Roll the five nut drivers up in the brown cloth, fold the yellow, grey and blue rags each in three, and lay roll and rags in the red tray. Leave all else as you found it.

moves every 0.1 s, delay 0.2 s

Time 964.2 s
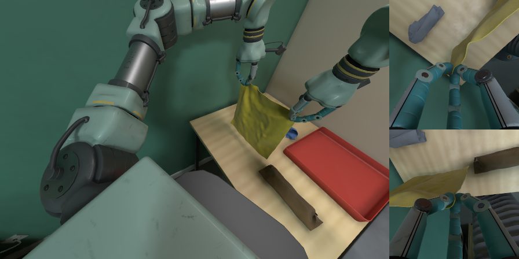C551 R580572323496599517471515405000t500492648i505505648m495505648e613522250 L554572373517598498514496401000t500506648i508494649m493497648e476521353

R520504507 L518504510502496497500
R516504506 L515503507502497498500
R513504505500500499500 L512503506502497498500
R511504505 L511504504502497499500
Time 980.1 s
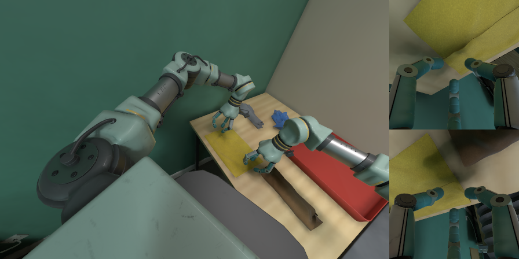C551 R563635312467594496450479416039t500472647i524514646m476514647e615570252 L535635365471594482541495409040t500528646i524486647m476486646e490552355

R504496501497514496500 L505496500508478500500
R505496502497514496500 L505495501508479500500
R504495502497515496500 L505495501508479500500
R505496502498515496500 L505495501507478499500
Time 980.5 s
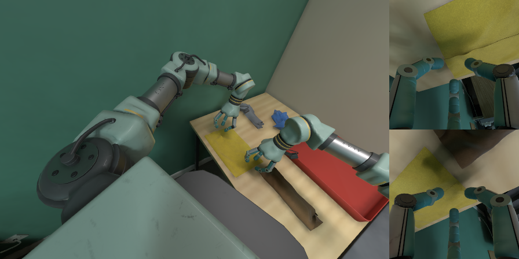C551 R565634313472596499435480427039t500472647i524514646m476514647e615569252 L537634366476596483564503423040t500528646i524486647m476486646e488552355

R504495502497514497500 L506496500507478499500
R504496502497514497500 L505496501507478499500
R504495502497514496500 L506495501507479500500
R505496502498515496500 L505495501507478500500
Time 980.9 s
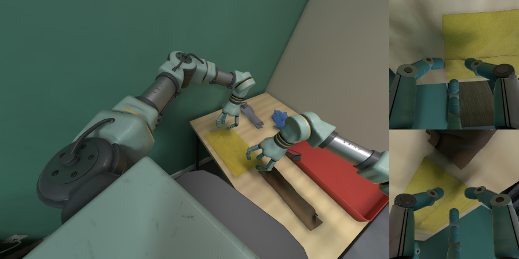C551 R567633315476597500421481441039t500472647i524514646m476514647e615568253 L540633367480597486582509444040t500528646i524486647m476486646e487552356

R505496502498515496500 L505496500507478500500
R505497502498515496500 L505497500506478500500
R504498502498514497500e497503503 L505499501505478500500
R504500501498514497500e497506502 L504500501504478499500
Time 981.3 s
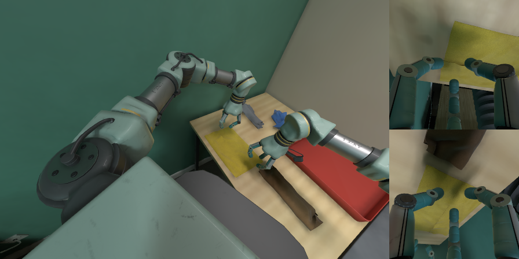C551 R569632316481598501411483457039t500472647i524514646m476514647e615567254 L542632367484598490594512469040t500528646i524486647m476486646e486552356

R504502501498514498500e497507502 L504501501503478499500
R504502501499514498500 L504501501503477499500
R504502501499514498500 L504501501503477499500
R504502501499514497500 L504501501503477499500
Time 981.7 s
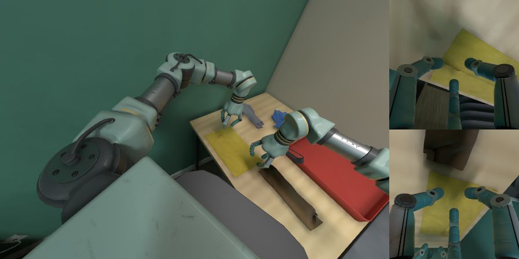C551 R571632317484599501404485474039t500472647i524514646m476514647e614568254 L544632368487599491599513497040t500528646i524486647m476486646e485553356

R504501501499514497500 L504501500503478499500
R503502501499514497500 L504501500503478499500
R504501501499514498500 L504502500503478499500
R504502502498514498500 L504502501503477499500
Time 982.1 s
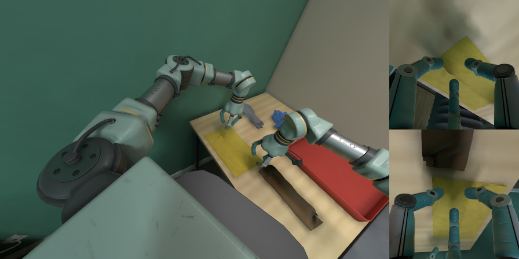C551 R573633318488599502401488492039t500472647i524514646m476514647e613569255 L545633369491599491596511526040t500528646i524486647m476486646e485555356

R504501502498514498500 L504501501503477499500
R504502501499514498500 L504501501503477499500
R504501501499514497500 L504501500503478499500
R504501501499514497500 L504501500503478499500
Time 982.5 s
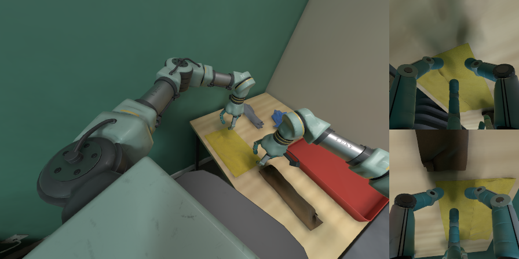C551 R574634319491600502401491510039t500472647i524514646m476514647e613569256 L547634370494600493585509552040t500528646i524486647m476486646e484557356

R504501501499514497500 L504501500502477499500
R504502502499514498500 L504502501502477499500
R504502502499514498500 L504502501503477499500
R503502502498514498500 L504501501503478500500
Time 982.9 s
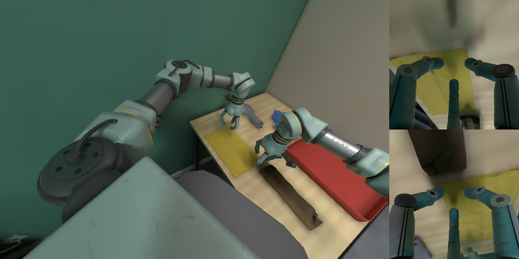C551 R576635320495600502404494527039t500472647i524514646m476514647e612570256 L549635370497600495567506574040t500528646i524486647m476486646e484558356

R504501501499514497500 L504501500503478499500
R504501501499514498500 L504501500503479499500e504510498
R503501500499511498500 L503501500502482499500
R502500500499508499500 L502500499502487500500
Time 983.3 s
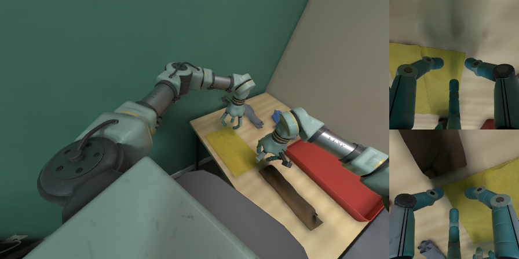C551 R577636321498600501410497544039t500472647i524514646m476514647e610571258 L550636371499600497543503590040t500528646i524486647m476486646e484560356

R501500499500505499500 L502499499501492500500
hold
hold
R500498499
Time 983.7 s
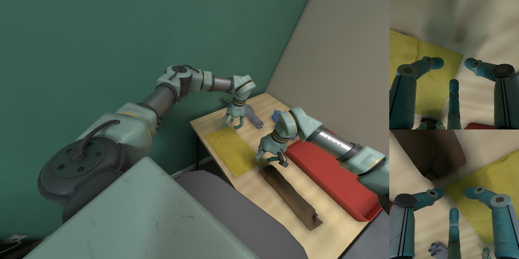C551 R578637321499600500416500554039t500472647i524514646m476514647e610571258 L552637372500600500526500597040t500528646i524486647m476486646e484562356

hold
R500499499500499500500 L499499499
R500502499500495500500 L498502499
R500506498500491500500 L498505500
R500509498500488500500 L497509501
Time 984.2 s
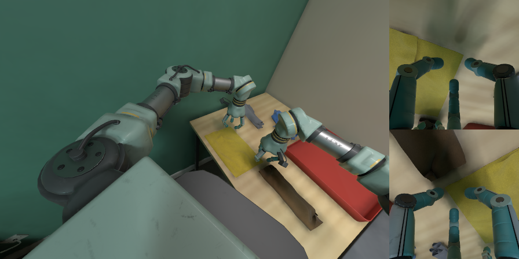C551 R578637321500600500416500554039t500472647i524514646m476514647e610572258 L552637372500600499525501597040t500528646i524486647m476486646e484562356

R500510498500487500500 L498510501
R500511499500487500500 L498511500
R499511499500489500500 L499510500
R499510498 L498510499
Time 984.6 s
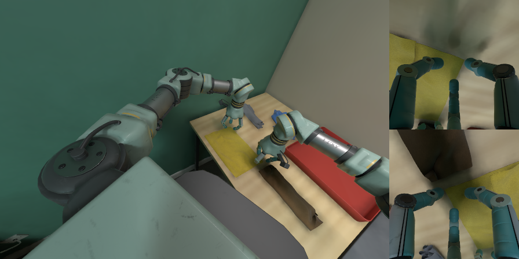C551 R579640321499600500409500541039t500472647i524514646m476514647e610573258 L551641373500600499525501597040t500528646i524486647m476486646e484564356

R500508498 L499508499
R500505498
L500501499
hold
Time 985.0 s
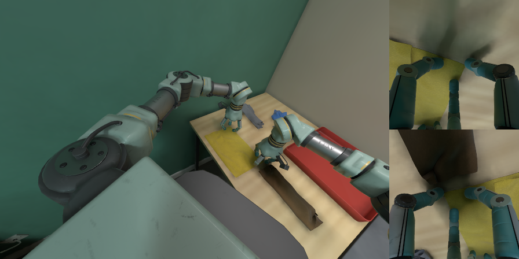C551 R578644321499600500406500534039t500472647i524514646m476514647e609574258 L551645373500600499525501597040t500528646i524486646m476486646e484567355

hold
R500501499t500505500i496498500m505498500 L500500498t500496500i496502500m504502500
R499501500 L500500497
Rt500505500i496498500m504497500 L500500496t500496500m503502500
R498500500t500505500i496498500m504497500 Lt500496500i496502500m503502500
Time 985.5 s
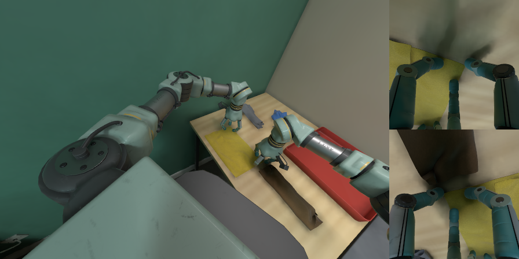C551 R579644321499600500406499534038t500473647i523514646m477514647e609575258 L551645373500600499525501597039t500528646i524486646m476486646e485567355

R498500500t500505500i497498500m504498500 L499500496t500496500m503502500
R498500500t500505500i497498500m504498500 Lt500496500i497502500m503502500
R498500500t500505500i497498500m504498500 L499500496t500496500i497502500m503502500
R498500499t500505500i497498500m504498500 Lt500496501i497501501m503502501
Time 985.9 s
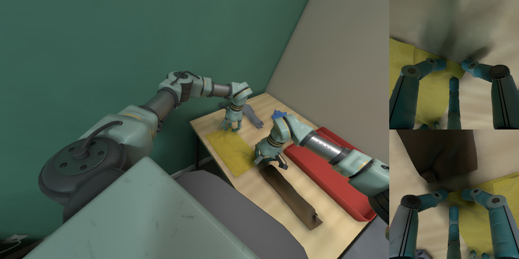C551 R578644322499600500406499534025t500480647i519511646m482510646e608575259 L551645372500600499525501597029t500522646i519489646m480489646e485567355

R498500500t500505500i497498501 L500500496t500496501i497501501m504502501
R498500500t500505500i497498501m504498501 L500499496t500495500i496501500
Rt500505500i496498500m504498500 Lt500494500i496502500m505502500
R499500500t500505500i495498500m504498500 L499500497t500494500i496502500m505502500
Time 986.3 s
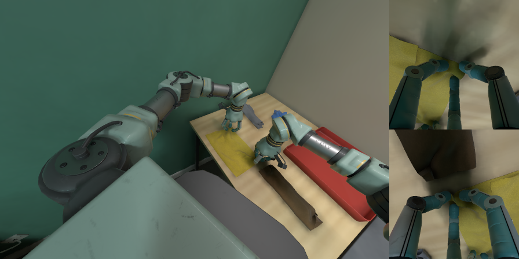C551 R577644323499600500406499534016t500486647i516509646m486508646e608575260 L551644371500600499525501597021t500517647i516491647m483491647e484567355

R499500500t500505500i495498500m505498500 L499499497t500495500i496502500m505502500
R498499500t500505500i495498500m505498500 L499499497t500493499i496502500m506503499
Rt500506500i495497500m505498500 Lt500492499i495503500m501501499
Rt500507499i495497499m506497499 L500500498t500498499i495503500
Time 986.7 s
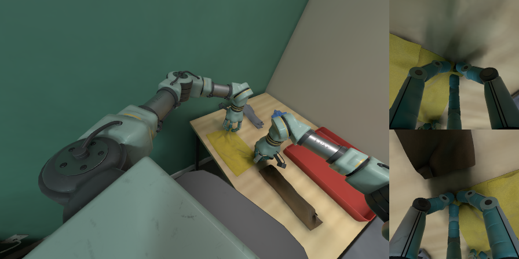C551 R577644323499600500406499534006t500492647i511506647m489506647e607575260 L551644371500600499525501597013t500512648i512493647m486492648e484567355

Rt500503499i494496499m506496499 Li495503499
Rt500506497i495497497m505497497 Li494503499
Rt500510495i490494494m510494494 Li494503499
Rt500515493i485492491m515492491
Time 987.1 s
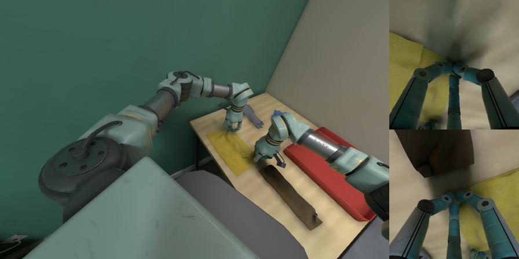C551 R577644323500600500406500534004t500493649i510506648m490506649e607574260 L551644370500600499525501597006t500508647i509495647m487493647e484567355

Rt500515492i484490490m516491490 Li494503499
Lt500497499i496503498m503502499
Rm516490490 Lt500493496i492505494m508504496
Lt500489494i488508491m513507493
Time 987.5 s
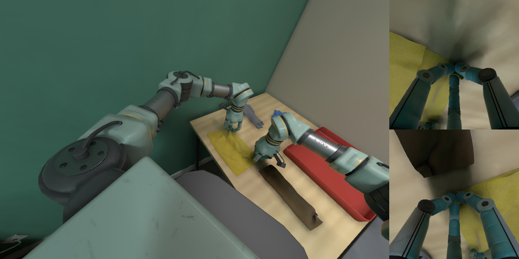C551 R577644323500600500406500534002t500494648i509506648m491506648e607575260 L551644370500600499525501597005t500510647i505497648m487493647e485567355

Lt500489494i487508491m513507493
hold
Lm512506494
R500498498 L499497499
R500496498 L499494499
R500494498 L499492499
R500492498 L499492499
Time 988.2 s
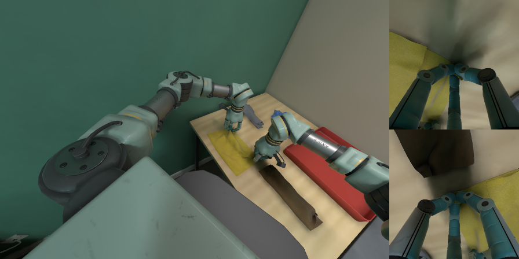C551 R577644323499600500406500534002t500495648i509506648m491506648e607574260 L551644370500600499525501597001t500508646i504498646m489494646e484567355

R500491498 L499492498
R500492498 L499493498
L500494498
L500497499
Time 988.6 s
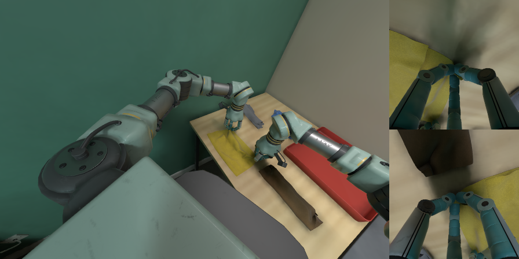C551 R577642323500600500406500534002t500495648i509506648m491506648e607573260 L551642370500600499525501597001t500508646i504498646m489494646e484566355

R499498499
hold
hold
hold
